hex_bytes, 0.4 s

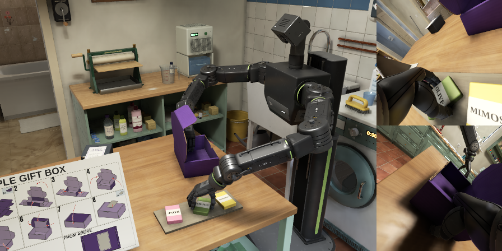R -8 750 1412, -5 100 -3, 19 -2 -98, 23, tips 13 21 104, 18 56 105, 4 58 105, -11 58 102, -23 59 92. L 33 743 964, -1 100 0, 96 1 -28, 53, tips 12 -7 105, 18 -70 106, 4 -74 105, -10 -71 103, -23 -69 93. Base. Camera 765, -1 41 91, 100 3 0

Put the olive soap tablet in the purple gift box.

800800800800800800B4980080080080180E80F8008008008008008008008008008008008008008008005F48008207FF8017C38028008238018008067F47FD858804800800800
